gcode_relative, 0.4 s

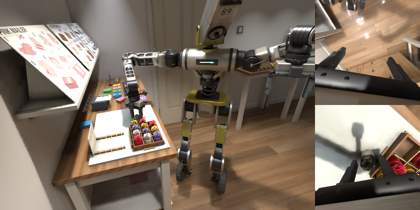R 312 -373 60, 0 0 -100, 15 99 0, 54. L 330 331 303, 0 0 -100, 0 100 0, 110. Base. Camera 1065 116 597, -81 -37 -46, -38 92 -7

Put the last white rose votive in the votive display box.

T1 G91 G1 X0.0 Y0.4 Z-3.6
